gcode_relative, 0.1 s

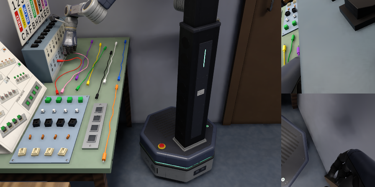R 72 -241 694, -50 0 -86, 86 0 -50, 9, tips 18 30 107, 18 65 108, 6 43 74, -10 40 66, -21 39 60. L 333 564 828, 21 14 -97, 90 -41 14, 1, tips 15 -35 106, 19 -57 108, 7 -45 63, -10 -43 56, -22 -41 51. Base. Camera -1093 826 1531, 73 -37 -58, -47 -88 -4

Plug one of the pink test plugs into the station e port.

T1 G91 G1 X0.0 Y0.0 Z0.0 A0.0 B0.0 C0.0 S9.3
T2 G91 G1 X0.0 Y0.0 Z0.0 A0.0 B0.0 C0.0 S0.0
T2 M100 (thumb) 0.6 -2.2 -1.2
T2 M100 (index) 0.5 2.0 -1.5
